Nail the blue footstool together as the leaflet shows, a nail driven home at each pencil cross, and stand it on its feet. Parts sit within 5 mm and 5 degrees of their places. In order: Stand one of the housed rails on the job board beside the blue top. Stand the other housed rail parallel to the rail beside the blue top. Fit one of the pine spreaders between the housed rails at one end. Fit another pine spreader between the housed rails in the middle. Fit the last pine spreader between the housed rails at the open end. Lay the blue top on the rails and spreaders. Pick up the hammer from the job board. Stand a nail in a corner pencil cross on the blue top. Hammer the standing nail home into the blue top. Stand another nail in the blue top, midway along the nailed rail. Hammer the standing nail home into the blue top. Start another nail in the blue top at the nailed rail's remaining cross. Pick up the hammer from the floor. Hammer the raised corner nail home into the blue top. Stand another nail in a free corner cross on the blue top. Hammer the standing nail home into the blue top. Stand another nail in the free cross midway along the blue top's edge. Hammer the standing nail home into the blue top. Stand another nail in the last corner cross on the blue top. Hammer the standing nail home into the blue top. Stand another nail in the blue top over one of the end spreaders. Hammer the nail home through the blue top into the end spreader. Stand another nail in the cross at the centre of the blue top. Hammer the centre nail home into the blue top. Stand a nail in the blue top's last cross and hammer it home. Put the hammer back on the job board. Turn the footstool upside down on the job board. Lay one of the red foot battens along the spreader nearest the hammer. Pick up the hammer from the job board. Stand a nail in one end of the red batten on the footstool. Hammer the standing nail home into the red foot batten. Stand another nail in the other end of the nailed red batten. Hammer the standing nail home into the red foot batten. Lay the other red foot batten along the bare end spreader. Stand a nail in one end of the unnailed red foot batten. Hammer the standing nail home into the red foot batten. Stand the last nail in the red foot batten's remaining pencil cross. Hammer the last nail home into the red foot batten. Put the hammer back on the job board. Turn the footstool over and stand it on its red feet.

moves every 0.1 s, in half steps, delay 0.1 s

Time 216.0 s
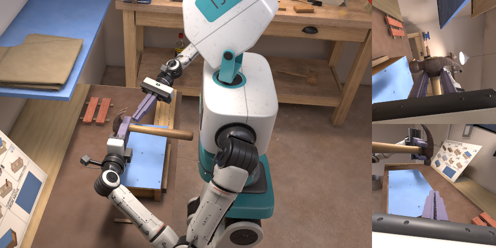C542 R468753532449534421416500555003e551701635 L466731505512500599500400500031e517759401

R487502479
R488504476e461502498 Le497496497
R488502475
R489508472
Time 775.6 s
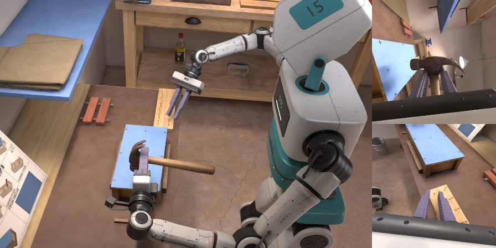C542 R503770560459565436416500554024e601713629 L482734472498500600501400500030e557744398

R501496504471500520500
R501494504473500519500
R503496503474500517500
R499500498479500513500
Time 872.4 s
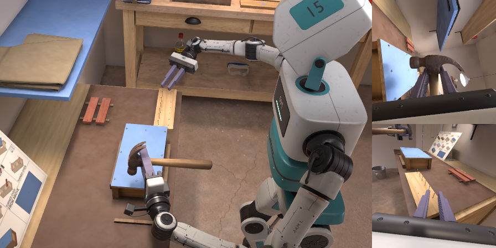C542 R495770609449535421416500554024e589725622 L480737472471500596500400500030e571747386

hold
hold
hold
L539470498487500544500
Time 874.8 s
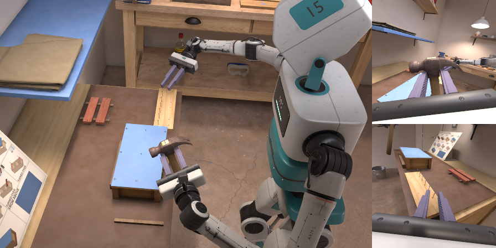C542 R495770609449535421416500554024e589725622 L497725472471500596582449525032e583750382

L450532501533500393500e466482500
L434544502533500393500
L422552504529500400500
L446534502519498440500
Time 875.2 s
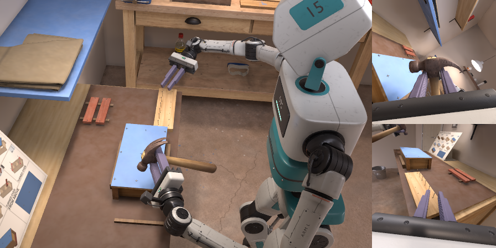C542 R495770609449535421416500554024e589725622 L484734472471500596518402505032e572747386

L484510501506498479500
hold
L502496499
hold
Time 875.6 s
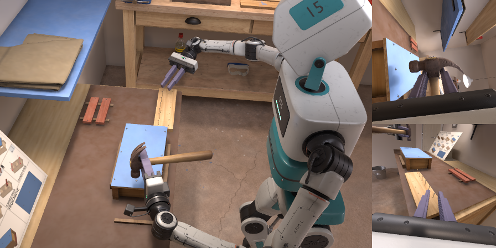C542 R495770609449535421416500554024e589725622 L480737472471500596500400500032e571747386

R499502498500500500494
R495512491
R489524485
R486524481498500501500
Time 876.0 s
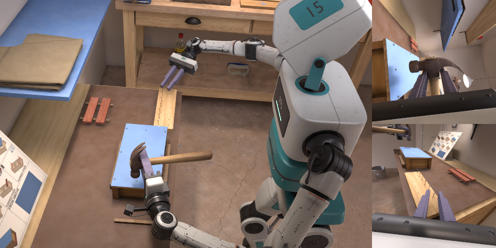C542 R494772608449535421416500554022e588727621 L480737472471500596500400500032e571747387

R488516483
R494506489
hold
hold
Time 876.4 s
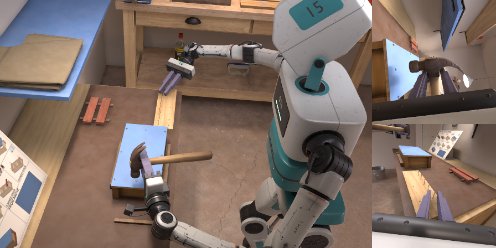C542 R492775605449534421416501554018e587728620 L480737472471500596500400500032e571747387

R501500502501500502482
hold
hold
hold
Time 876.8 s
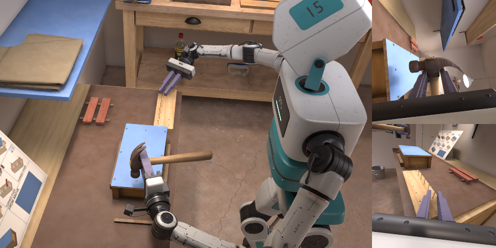C542 R492775605449534421416500554010e587728620 L480737472471500596500400500032e571747387

hold
hold
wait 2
R501496497 L503492522500506500500
R501490496499502498500 L504488547500512500500
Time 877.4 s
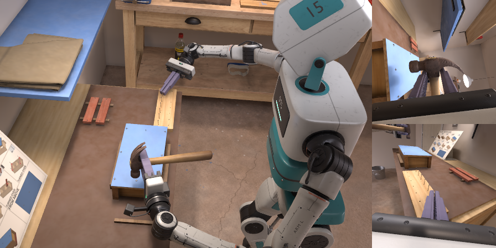C542 R492775605449534421416500554003e587728620 L480737473471500596500400500032e570747387

R499474496e515478514 L508482571501516502500
R501456496500500500500 L508480586501520502500
R496442482 L508478592500522500500
R495434464 L509480587500522500500
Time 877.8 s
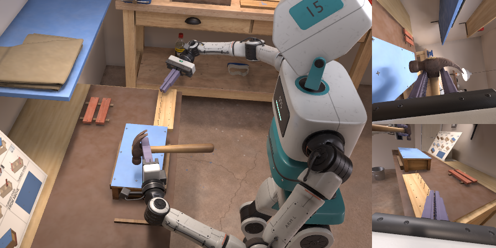C542 R492768603449535421416500555003e591723624 L481734489485499599501400499032e559746398

R493430446 L508482573500518500500e454482546
R491436433 L507486554500514500500
R488460416 L502490527
R486484402 L501496508500502500500
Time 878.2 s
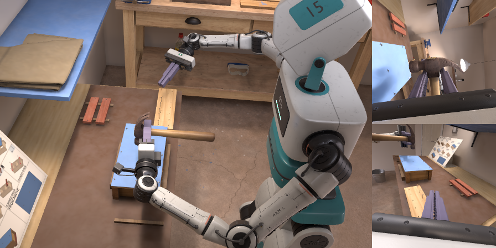C542 R490754591449535422416500555003e597717627 L483731504498500600500400500032e552743406

R486498395
R486500395
R483502394
R483500394
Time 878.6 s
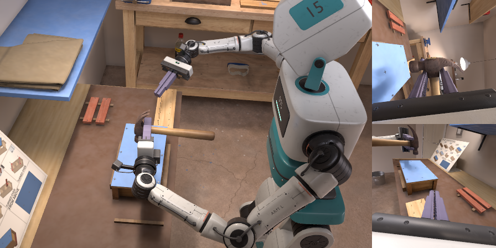C542 R486753568449535421416500555003e594720626 L483730504498500600500400500032e552743406

R485500394
R486500395
R484500396e456510480
R484500396
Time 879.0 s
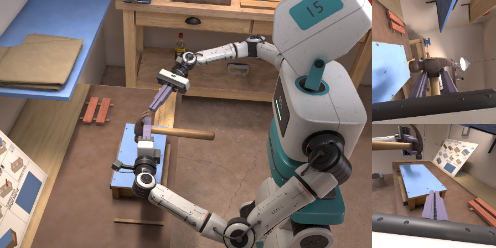C542 R482754544449534421416500555003e586723622 L483730504498500600500400500032e552743406

R486500395
R486502402
R489500418
R491500438
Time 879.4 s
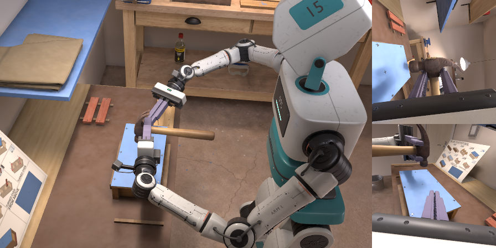C542 R479754522449534421416500554003e575725616 L483731504498500600500400500032e552743406

R496500468
R499500492
hold
R502500499
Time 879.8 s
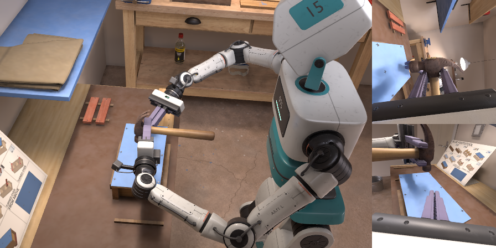C542 R478754516449534421416500555003e572724614 L483731504498500600500400500032e552743406

hold
R501500497500500500505
R498500482
R498502461
R494502443
